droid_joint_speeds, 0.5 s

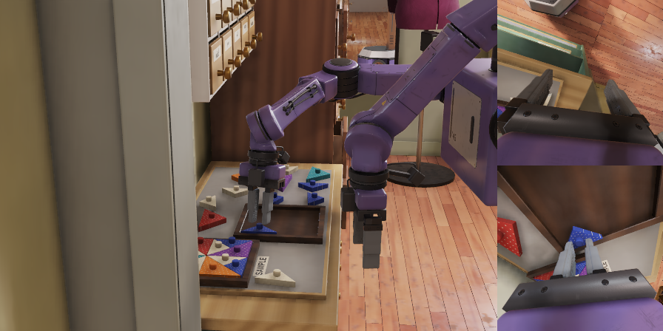R joints 92 19 79 77 -60 -83 14, 572 -14 59, 8 18 -98, -92 39 0, 22. L joints 168 17 -6 129 -12 -46 21, 390 310 124, 0 0 -100, 0 100 0, 94. Torso joints 708. Base. Camera 612 1492 666, -1 -95 -31, -100 2 -2

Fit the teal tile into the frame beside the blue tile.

[0.11, 0.47, -0.08, 0.46, 0.08, -0.11, 0.32, 0.71, -0.01, 0.00, 0.00, 0.00, 0.00, 0.01, 0.00, 0.00, 0.002, 0.000, 0.000, 0.000]
